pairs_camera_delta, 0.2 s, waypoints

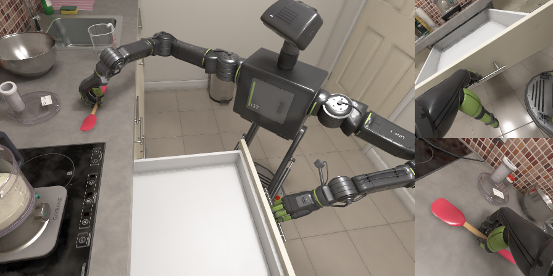R -456 -137 1007, -7 68 73, -99 2 -12, 11, tips 15 31 124, 21 57 126, 4 57 125, -13 54 123, -28 53 109. L 277 255 892, -11 55 83, 98 -7 17, 96, tips 15 12 123, 21 -106 124, 4 -106 125, -13 -106 122, -28 -104 102. Camera 1585, 7 -68 -73

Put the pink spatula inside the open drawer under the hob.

R: position x=+2 y=-5 z=-5 rotation rx=+0.2 ry=+0.2 rz=-0.2 grip=-11 thumb thumb_x=+1 thumb_y=+9 thumb_z=-2 index index_x=+0 index_y=-3 index_z=-2 middle middle_x=+0 middle_y=-1 middle_z=+0 ring ring_x=+0 ring_y=-3 ring_z=-1 little little_x=+0 little_y=+0 little_z=+0 | L: position x=+6 y=+2 z=+4 rotation rx=+0.2 ry=+0.6 rz=-0.4 grip=-7 thumb thumb_x=+0 thumb_y=+0 thumb_z=+0 index index_x=-1 index_y=+21 index_z=+5 ring ring_x=+0 ring_y=-1 ring_z=+0 little little_x=+0 little_y=+0 little_z=+0
